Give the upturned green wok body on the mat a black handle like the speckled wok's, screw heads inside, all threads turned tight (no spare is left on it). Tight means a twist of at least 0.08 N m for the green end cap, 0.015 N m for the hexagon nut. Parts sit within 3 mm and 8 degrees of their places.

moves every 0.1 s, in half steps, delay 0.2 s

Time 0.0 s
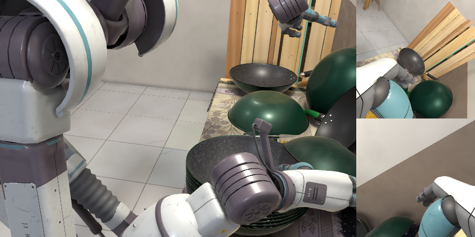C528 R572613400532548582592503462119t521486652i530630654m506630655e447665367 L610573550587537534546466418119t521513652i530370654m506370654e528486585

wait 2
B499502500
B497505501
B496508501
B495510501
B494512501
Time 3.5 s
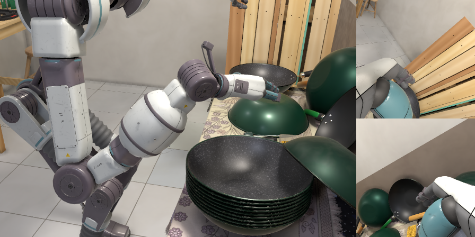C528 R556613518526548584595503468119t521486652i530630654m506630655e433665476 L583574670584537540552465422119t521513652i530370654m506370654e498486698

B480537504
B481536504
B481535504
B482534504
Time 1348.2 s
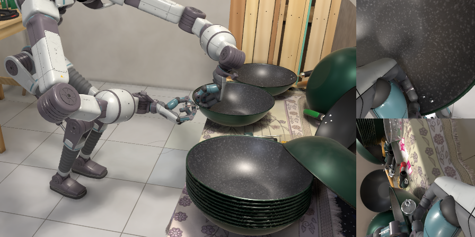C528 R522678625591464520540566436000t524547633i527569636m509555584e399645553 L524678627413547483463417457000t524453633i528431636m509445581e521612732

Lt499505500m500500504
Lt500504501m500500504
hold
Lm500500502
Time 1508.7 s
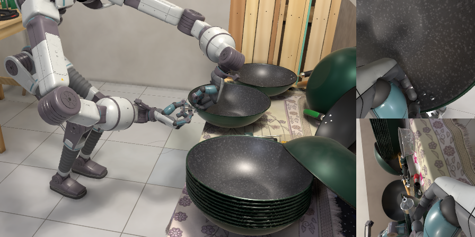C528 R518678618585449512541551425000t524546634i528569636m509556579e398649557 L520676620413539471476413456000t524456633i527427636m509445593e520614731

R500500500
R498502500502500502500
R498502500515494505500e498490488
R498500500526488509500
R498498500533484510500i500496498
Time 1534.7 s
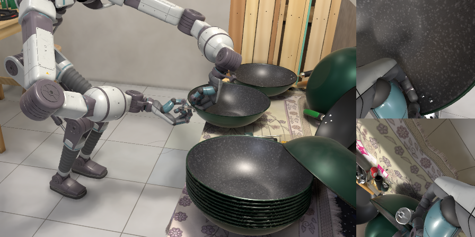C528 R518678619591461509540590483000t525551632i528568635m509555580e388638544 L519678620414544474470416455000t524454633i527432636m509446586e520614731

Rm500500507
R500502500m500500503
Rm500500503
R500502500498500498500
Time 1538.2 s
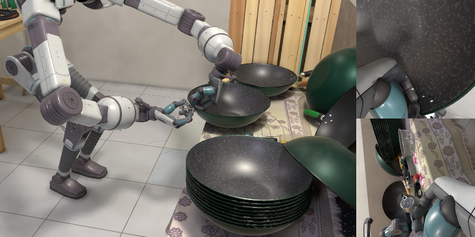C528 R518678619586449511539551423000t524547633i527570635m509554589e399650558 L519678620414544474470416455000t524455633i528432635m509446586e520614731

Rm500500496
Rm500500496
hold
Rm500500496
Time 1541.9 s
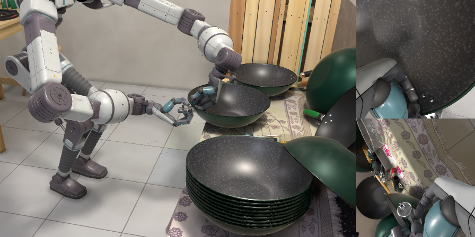C528 R518678619589455509543575449000t524544634i527573635m509554592e394645552 L519678620414544474470416455000t524454633i528432635m509446586e520614731

R502500502467516488500
R502500500469516490500e523516522
R502500500482510493500
hold
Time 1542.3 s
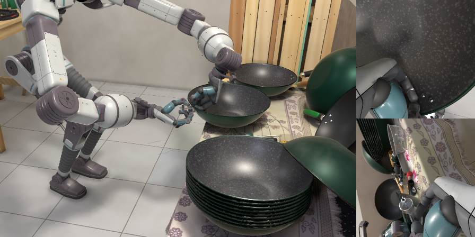C528 R518678619586450511540553425000t524544634i527573635m509554592e399650557 L519678620414544474470416455000t524454633i528432635m509446586e520614731

hold
R500500500500500500500t500502500i500498500
Rt500505500i500495500
hold
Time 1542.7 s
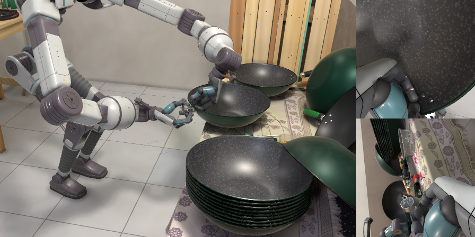C528 R518678619586450511540551424000t524544634i527573635m509554592e399650558 L519678620414544474470416455000t524454633i528432635m509446586e520614731

Rt500504500i500495500
Rt500500499i500499499
R502498500502498502500t500502498i500497498m500500499
R500498502515494505500t501504497i501495497m500500496
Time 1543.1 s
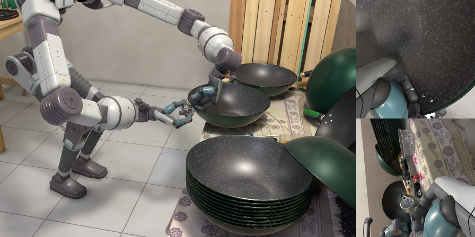C528 R518678619586450511540551424000t524547634i527570636m509554592e399650558 L519678620414544474470416455000t524454633i528432635m509446586e520614731

R500498502526488509500t501505497i501494497
R498498500533484510500m500500496
R498498500535482509500m500500496
R500498500533482512500m500500496
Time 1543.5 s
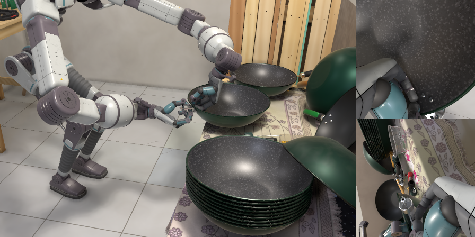C528 R518678619587452509542565437000t524547633i527570636m509554588e397648555 L519678620414544474470416455000t524454633i527432635m509446586e520614731

R500498500533484512500m500500496
R498498500533484512500m500500496e486470470
R498498500533482510500
R498498498533482510500m500500496
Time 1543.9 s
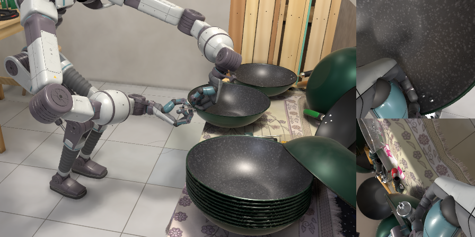C528 R518678619590457508543581461000t525547633i527569636m509554583e393643549 L519678620414544474470416455000t524454633i527432635m509446586e520614731

R498498498531484510500
R500498498518490507500
R500498500507496503500m500502499
hold
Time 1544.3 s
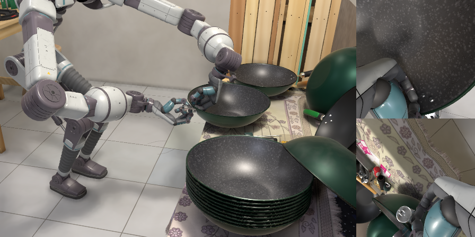C528 R518678619591460509541590483000t524547633i527570636m509554580e389638544 L519678620414544474470416455000t524454633i528432635m509446586e520614731

hold
Rt500502499i500497498m500499500
Rt500499500i500499500
Ri500501500
hold
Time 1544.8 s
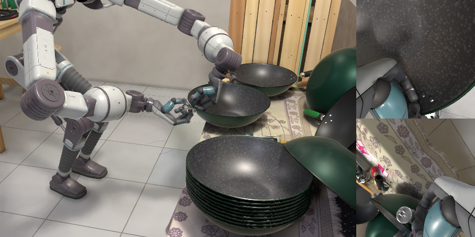C528 R518678619591460509541590484000t524547633i527570636m509555579e389637544 L519678620414544474470416455000t524454633i528432635m509446586e520614731

R500500500t500498500i500502500
Rt500498500
Ri500503500m500500502
Rt500499500m500499507
R500502500491504498500t500499500m500498509
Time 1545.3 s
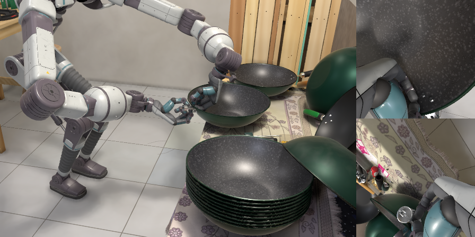C528 R518677619591460509541590484000t524545633i527572636m509555579e389637544 L519678620414544474470416455000t524454633i528432635m509446586e520614731

R500502500478510494500m500499509
R498502500469514490500m499501507
R500502500467516488500
R500502500467518488500m500501503e524524526
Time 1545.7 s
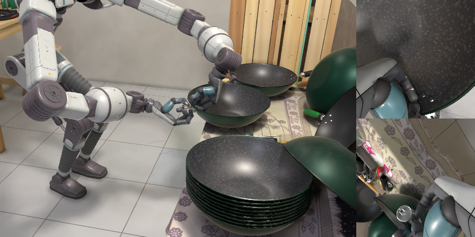C528 R518678619590457510543583466000t524544633i527574636m509554591e391640547 L519678620414544474470416455000t524454633i528432635m509446586e520614731

R500500500467518488500
R502502500467518488500
R502502502467518490500
R502500500467518490500
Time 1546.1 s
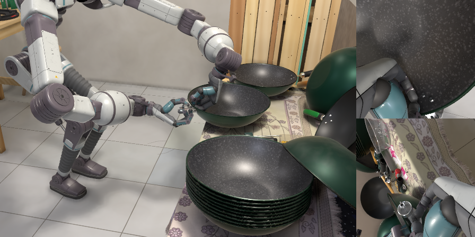C528 R518678619588453510543568441000t524544633i527574636m509554593e395645552 L519678620414544474470416455000t524454633i528432635m509446586e520614731

R504500499467516488500
R502500500474512491500
hold
R500500500498502498500
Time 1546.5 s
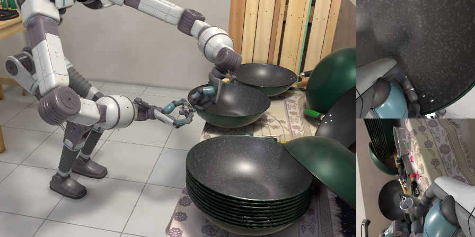C528 R518678619586450511540552425000t524544633i527574636m509554593e399650557 L519678620414544474470416455000t524454633i528432635m509446586e520614731

hold
hold
Rt500503501i500496500
R502500500t500504501i500495500
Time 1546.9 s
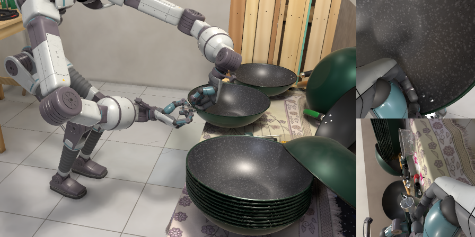C528 R518678619586450511540551424000t524544633i527574636m509554593e399650558 L519678620414544474470416455000t524454633i528432635m509446586e520614731

Rt500504500i500494499
Rt500504500i501494500
Rt500501499i500498499
R500498500502498500500t501503498i501497498m500500497
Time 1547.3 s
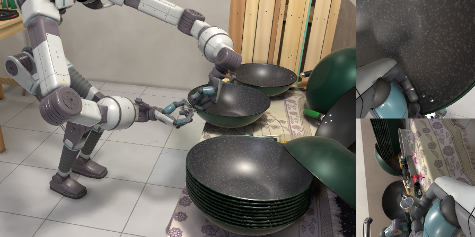C528 R518678619586450511540551424000t524546634i527570636m509554593e399650558 L519678620414544474470416455000t524454633i528432635m509446586e520614731

R500498502515492503500i501497497m500499496
R500498502526488509500t501505497i501495497
R498498500533484512500m500500496e486476472
R498498500533482512500i501494497m500500496
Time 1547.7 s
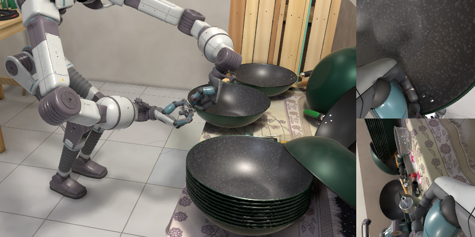C528 R518678619587451510542560431000t525547633i528570636m509554589e397649556 L519678620414544474470416455000t524454633i528432635m509446586e520614731

R500498500533484512500t500506497m500500496
R500498500533484512500t500504498i501495498m500500496
R498498500533482510500m500500496
R498498500533482510500t500505498i501494498m500500496
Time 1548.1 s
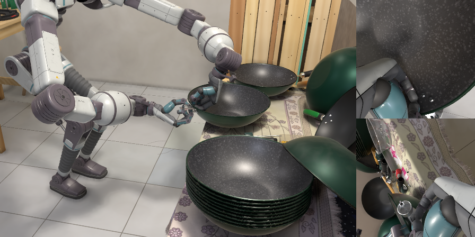C528 R518678619589456509543578454000t525547633i527569636m509554585e394644550 L519678620414544474470416455000t524454633i528432635m509446586e520614731

R500498498533482512500i501494497m500501497
R500496498531484510500t501506497i501493496m500501498
R500498498520490506500i501494497m500501498
Rm500501498
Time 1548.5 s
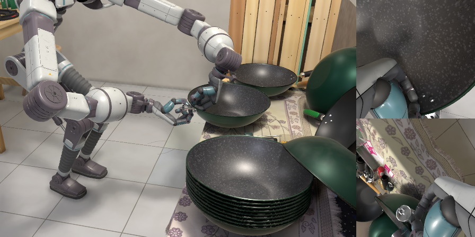C528 R518678619591460509542589481000t524547633i527569636m509555580e389638545 L519678620414544474470416455000t524454633i528432635m509446586e520614731

Rt501505498
Rt501503499i501496498m500501500
Rt500502499i500497498m500500501
Rt500501500i500499500
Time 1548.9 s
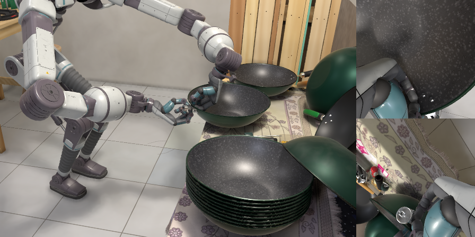C528 R518678619591460510541590484000t524547634i527569636m509556579e388638544 L519678620414544474470416455000t524454633i528432635m509446586e520614731

Rt500499500i500501500m500499500
Rm500500499
Rt500498500i500501500
Rt500498500i500502500
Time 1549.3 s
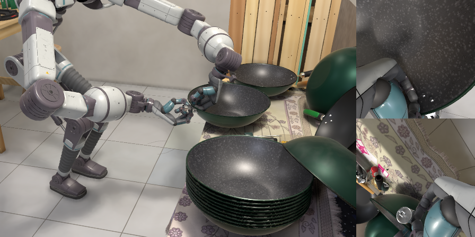C528 R518678619591460510541590484000t524546634i527570636m509555579e388637544 L519678620414544474470416455000t524454633i528432635m509446586e520614731

Rt500497500i499504500m500499502
Rt500498500m500499507
Rm500498509
Ri500500499m500499509
R500500500498502500500m500500507
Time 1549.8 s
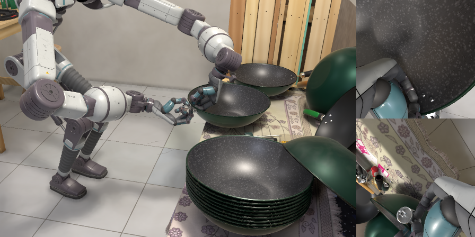C528 R518678619591460510541590484000t524544634i527574636m509554583e389637544 L519678620414544474470416455000t524454633i528432635m509446586e520614731

R500500500485506497500m500501505e512506508
R498502500472512491500
R500502500467516488500
R500502502467518488500
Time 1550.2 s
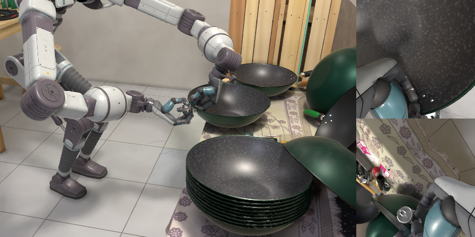C528 R518678619591459510542586472000t524543634i527573635m509554592e390639545 L519678620414544474470416455000t525454633i528432635m509446586e520614731

R500502500467518488500
R500502500467516488500m500500501e524522528
R502502500467516488500
R504500499467518488500
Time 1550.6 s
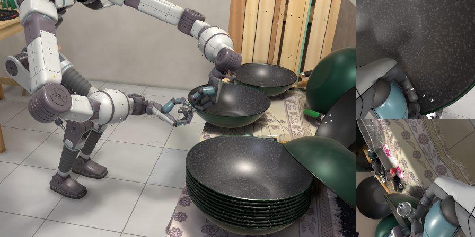C528 R518678619589455510544575450000t524543634i527573635m509554592e394645551 L519678620414544474470416455000t525454633i528432635m509446586e520614731

R502502502467518490500
R502500502469516490500
R502500500482510493500
R502500500495504497500
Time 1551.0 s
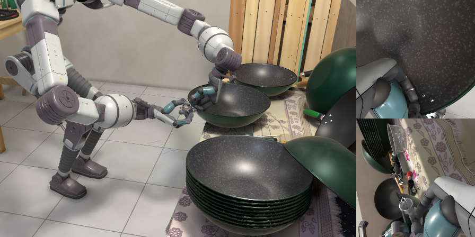C528 R518678619586451512541553426000t524543634i527573635m509554593e399649557 L519678620414544474470416455000t525454633i528432635m509446586e520614731

hold
R500500500
Rt500502500i500498500
Rt500505500i500495500
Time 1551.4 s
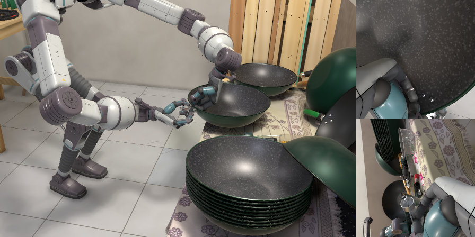C528 R518678619586450511540551424000t524544634i527573635m509554593e399650558 L519678620414544474470416455000t525454633i528432635m509446586e520614731

hold
Rt500505500i500495500
Rt500500499i500499499
Rt501502498i501497498m500500499
R502498500502498502500t501504497i501495497m500500496
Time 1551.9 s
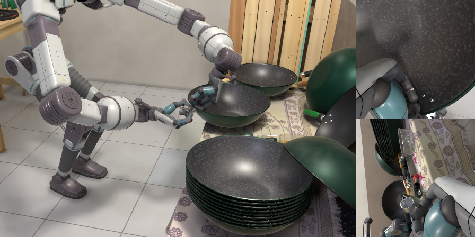C528 R518678619586450511540551424000t524547634i527570636m509554593e399650558 L519678620414544474470416455000t524454633i528432635m509446586e520614731

R500500500513492505500t501505497i501494497
R500498500526488507500m500500496
R498498500533484510500m500500496e487478474
R498498502533484512500m500500496 L500500500
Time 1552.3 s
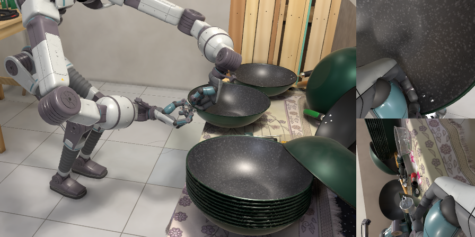C528 R518678619587451510542560431000t524547633i527570636m509554589e397648556 L519678620414544474470416455000t525454633i528432635m509446586e520614731

R500498500533484512500m500500496
R498498500533482512500
R498498500533482512500m500500496
R498498500533482512500
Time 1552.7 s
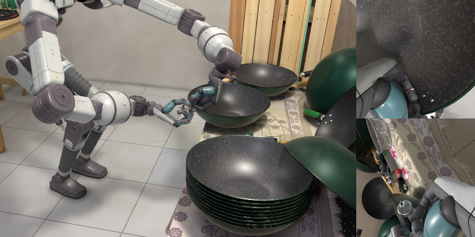C528 R518678619589455509544578454000t524547633i527570636m509555584e394643550 L519678620414544474470416455000t524454633i528432635m509446586e520614731

R498498500533482510500m500500496
R498498500531484510500
R500498498518490507500m500501498
R500498498507496503500
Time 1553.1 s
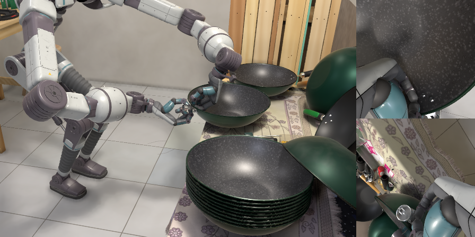C528 R518678619591460510541590483000t524547633i527570636m509555580e389638545 L519678620414544474470416455000t524454633i528433635m509446586e520614731

R500500500
Rt500503499i501496498e505494497
Rt500501500i501497499m500500501
Rm500500502
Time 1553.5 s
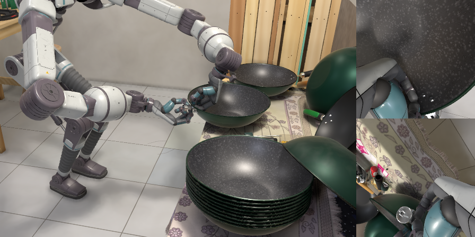C528 R518678619591460510541590484000t524547633i527570636m509555579e389637544 L519678620414544474470416455000t524454633i528432635m509446586e520614731

Rm500499503 Li500501500
Rt500502499m500499503 Lt500499500
Lt500501500i500499500
Rm500500502
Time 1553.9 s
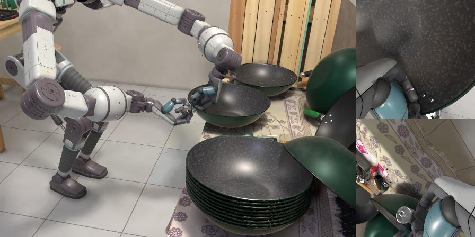C528 R518678619591460510541590484000t524547633i528569636m509555582e389637544 L519678620414544474470416455000t524454634i527433635m509446586e520614731

Lt500502500i500498500
Li500498500
Lt500503500i499496500
Lt500502500
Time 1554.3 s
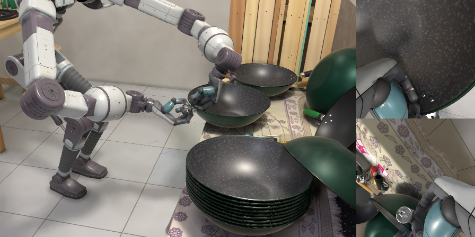C528 R518678619591460510541590484000t524547633i528569636m509555584e389637544 L519678620414544474470416455000t524456634i528431635m509446586e520614731

Lt500501500i499497500
Li500498500
hold
L500502498
L501502496
hold
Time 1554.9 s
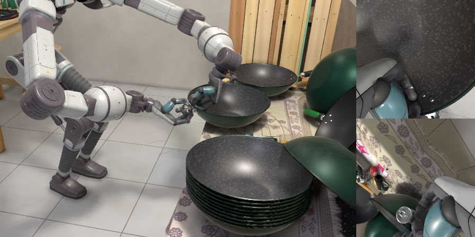C528 R518678619591460510541590484000t524547633i528569636m509555584e389637544 L519678620414544474470416455000t524457634i527428635m509446586e520614730

hold
hold
Lt500496500i500502501m500500507
Lt500494500i500504501
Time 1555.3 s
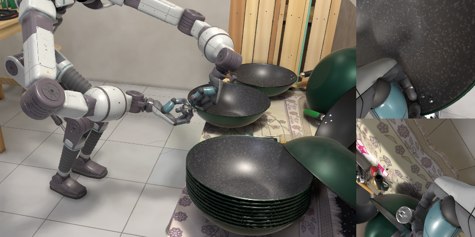C528 R518678619591460510541590484000t524547633i528569636m509555584e389637544 L520678620414544474470416455000t524457634i527428635m509446586e520614730

hold
Lt500501499i501505500
Lt500499498i500501499
Lt500498498m500500498
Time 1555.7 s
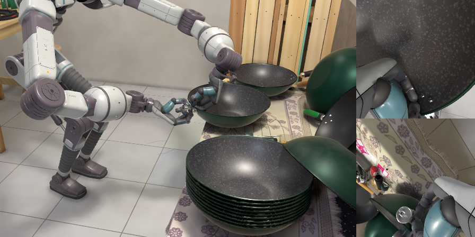C528 R518678619591460510541590484000t524547633i528569636m509555584e389637544 L519678620414544474470416455000t524455634i527432636m509446592e520614730

Lt500496499i500500499m500500496
hold
Li500501500m500500496
hold
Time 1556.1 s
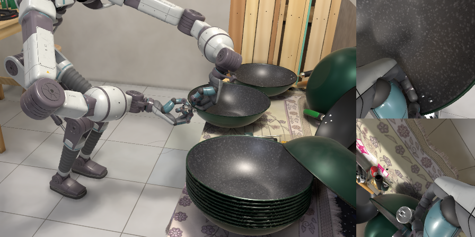C528 R518678619591460510541590484000t524547633i528569636m509555584e389637544 L519678620414544474470416455000t524454634i527432635m509446589e520614730

hold
Lm500500498
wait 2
Rt500501500i500499499
Rt501500500i500499500
Rt500499500i500501500
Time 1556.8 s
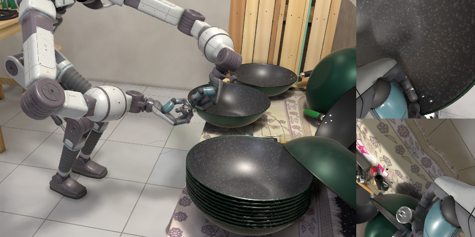C528 R518678619591460510541590484000t524547633i528569636m509555584e389637544 L519678620414544474470416455000t524454634i527432635m509446585e520614730

hold
Rt500498500i500502500
Rt500498500i500502500
Rt500498500i500503500m500500503
Ri499502500m500500506
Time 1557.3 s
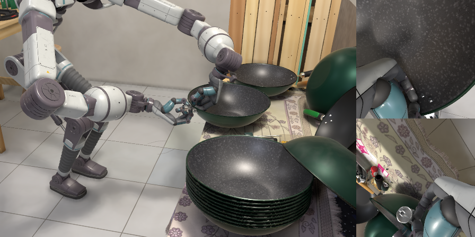C528 R518678619591460510541590484000t524545633i528572636m509555584e389637543 L519678620414544474470416455000t524454634i527432635m509446585e520614730

Rt500499500m500500507
hold
R500500500491504498500m500500503
R500502498478510494500
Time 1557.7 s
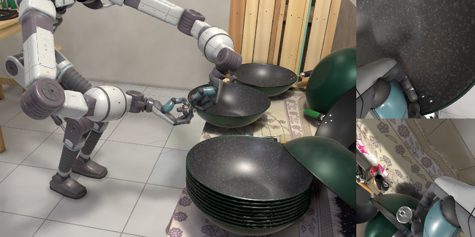C528 R518678619591460510541590483000t524544633i527573636m509554591e389637543 L519678620414544474470416455000t524454634i527432635m509446585e520614730

R500502500469514490500
R500502500467516488500m499500501
R500504500467518488500
R500502500467518488500
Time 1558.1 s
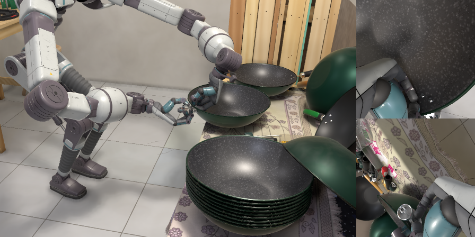C528 R518678619589457510544580459000t524544633i527573636m509554592e392641547 L519678620414544474470416455000t524454634i527432635m509446585e520614730

R500502500467518488500
R502502502467516488500e524522528
R502500502467516488500
R504498499467518488500
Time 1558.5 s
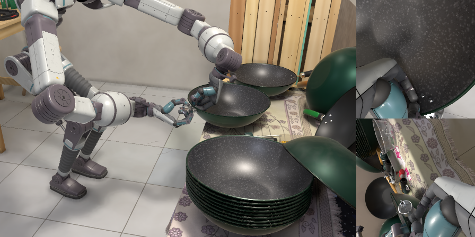C528 R518678619588453511543566438000t524544633i527573636m508554593e396646553 L519678620414544474470416455000t524454634i527432635m509446585e520614730

R502500500476514491500
R502500502489506496500
R500500500498502498500
Ri500500499
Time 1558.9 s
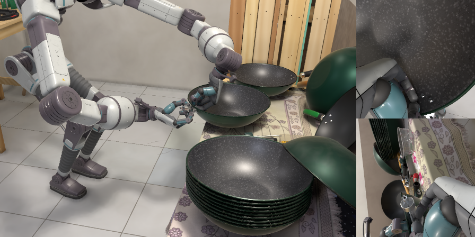C528 R518678619586450512540551424000t524544633i527573636m508554593e399650557 L519678620414544474470416455000t524454634i527432635m509446585e520614730

hold
Rt500503500i501496500
Rt500505500
Ri501495500
R502500500t500504500i499500500
